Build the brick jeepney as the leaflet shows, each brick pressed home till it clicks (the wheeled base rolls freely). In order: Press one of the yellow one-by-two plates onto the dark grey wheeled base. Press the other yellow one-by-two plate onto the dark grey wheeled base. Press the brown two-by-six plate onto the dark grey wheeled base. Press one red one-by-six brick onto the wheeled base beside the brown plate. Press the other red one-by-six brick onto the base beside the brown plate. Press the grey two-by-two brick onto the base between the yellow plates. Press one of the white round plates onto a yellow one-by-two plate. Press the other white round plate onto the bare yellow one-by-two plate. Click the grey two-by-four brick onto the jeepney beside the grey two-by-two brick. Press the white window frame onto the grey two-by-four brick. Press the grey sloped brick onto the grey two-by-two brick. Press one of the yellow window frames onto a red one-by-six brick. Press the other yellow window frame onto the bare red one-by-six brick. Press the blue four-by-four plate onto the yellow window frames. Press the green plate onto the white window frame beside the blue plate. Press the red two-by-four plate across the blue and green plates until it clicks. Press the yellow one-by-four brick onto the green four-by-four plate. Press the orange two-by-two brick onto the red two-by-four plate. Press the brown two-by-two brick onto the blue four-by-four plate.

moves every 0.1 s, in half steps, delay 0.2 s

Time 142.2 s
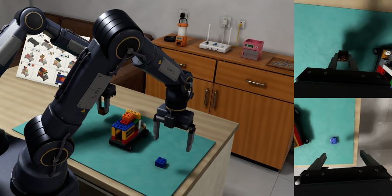C526 R526647470500600500587500451110e484544421 L457662554501600500584500446030e397561524

L547424398
L548434396500496500500
L544450399
L540474408498498499500
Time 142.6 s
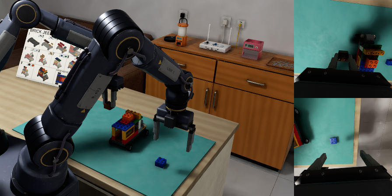C526 R526647470499600500587501451110e484544421 L469643531500600500586501448030e400552509

L536498420498498499500
L529522436
L520536452501498498500
L511536474
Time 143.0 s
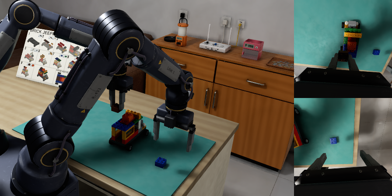C526 R526647470500600500587500451110e484544421 L477639512500600500587500450030e406553501

L503528488
L499514497
hold
hold
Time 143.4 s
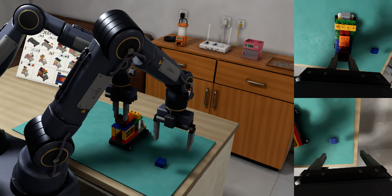C526 R526647470500600500587500451110e484544421 L480646507500600500587500451030e409555499

L496498500
hold
hold
hold
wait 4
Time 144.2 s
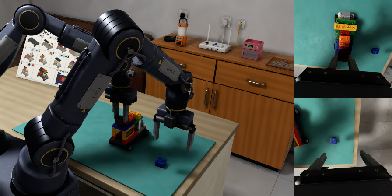C526 R526647470500600500587501451110e484544421 L480646507500600500587500451030e408555499

hold
L498506499
L498514499500498500500
L498512499
L498506499
L499502502
hold
